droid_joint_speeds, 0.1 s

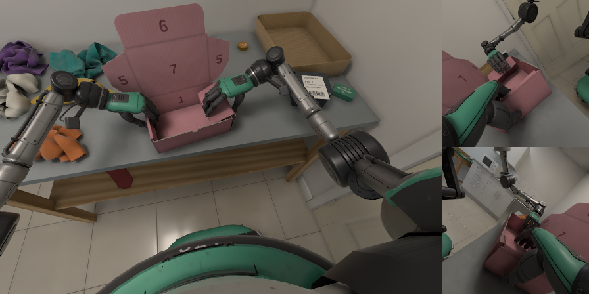R joints 43 21 -22 66 91 -93 -85, 508 -105 832, -7 40 -91, -16 90 41, 76, tips 15 3 126, 21 94 126, 4 93 125, -13 91 121, -28 92 108. L joints 41 31 -30 76 91 -81 -74, 512 126 816, -2 -26 -97, 0 97 -26, 3, tips 16 -39 122, 20 -58 124, 4 -56 123, -12 -55 120, -27 -59 108. Torso joints 250. Base. Camera 121 -15 1286, 49 -12 -86, -20 -98 2

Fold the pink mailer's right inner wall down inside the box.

[-0.01, -0.07, 0.16, -0.21, 0.25, -0.11, -0.14, 0.22, 0.000, 0.000, 0.000, 0.000, 0.000, 0.000, 0.000, 0.000, 0.000, 0.000, 0.000, 0.000, 0.000, 0.000, 0.000, 0.00, 0.00, 0.00, 0.00, 0.00, 0.00, 0.00, 1.00, 0.000, 0.000, 0.000, 0.000, -0.009, 0.008, 0.007, 0.016, -0.006, 0.000, 0.000, 0.000, 0.000, 0.000, 0.000, 0.000, 0.000, 0.000, 0.00]
